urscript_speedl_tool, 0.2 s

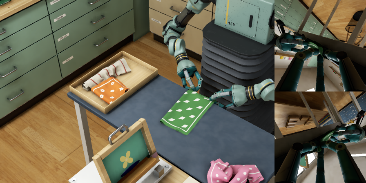R 196 1324 1493, 28 37 -89, 57 -80 -16, 0, tips 0 -10 144, 7 4 142, -5 4 142. L 273 1325 1423, -90 37 20, 21 80 -56, 8, tips 0 12 146, 10 -6 147, -10 -6 147. Base. Camera 1324, -3 66 75, 100 5 0

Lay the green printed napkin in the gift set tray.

speedl(in_tool([0.003, -0.003, 0.000, 0.00, 0.00, 0.00]), a=5) # right
rq_move(255) # right
set_thumb([0.000, 0.000, 0.000]) # right
set_index([0.000, 0.000, 0.000]) # right
set_middle([0.000, 0.000, 0.000]) # right
speedl(in_tool([0.001, 0.011, 0.002, 0.00, 0.00, 0.00]), a=5) # left
rq_move(255) # left
set_thumb([0.000, -0.017, 0.000]) # left
set_index([-0.016, 0.004, 0.001]) # left
set_middle([0.016, 0.010, 0.001]) # left
set_base([0.000, 0.000, 0.00])
